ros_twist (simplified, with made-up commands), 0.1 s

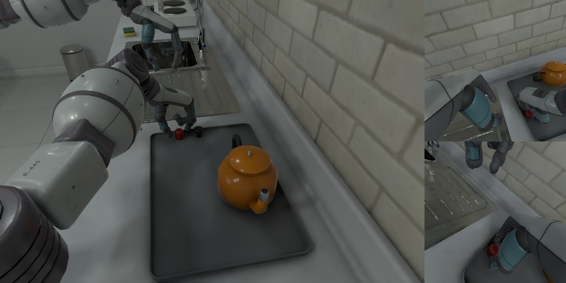R 804 432 36, 3 0 -100, 97 24 3, 23, tips 21 28 153, 22 88 154, 9 55 93. L 800 558 193, -1 -31 -95, -100 3 0, 18, tips 22 -31 153, 23 -85 154, 8 -54 92. Camera 729 -252 520, 20 76 -62, 96 -26 -1

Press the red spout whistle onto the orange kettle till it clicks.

right_twist: {linear: {x: 0.000, y: -0.001, z: 0.000}, angular: {x: 0.00, y: 0.00, z: 0.00}}
right_gripper: {position: 0.023}
right_thumb: {thumb_x: 0.000, thumb_y: 0.000, thumb_z: 0.000}
right_index: {index_x: 0.000, index_y: 0.000, index_z: 0.000}
right_middle: {middle_x: 0.000, middle_y: 0.000, middle_z: 0.000}
left_twist: {linear: {x: 0.000, y: -0.001, z: 0.000}, angular: {x: 0.00, y: 0.00, z: 0.00}}
left_gripper: {position: 0.017}
left_thumb: {thumb_x: 0.001, thumb_y: -0.042, thumb_z: 0.006}
left_index: {index_x: 0.001, index_y: 0.025, index_z: 0.006}
left_middle: {middle_x: 0.000, middle_y: 0.010, middle_z: 0.005}
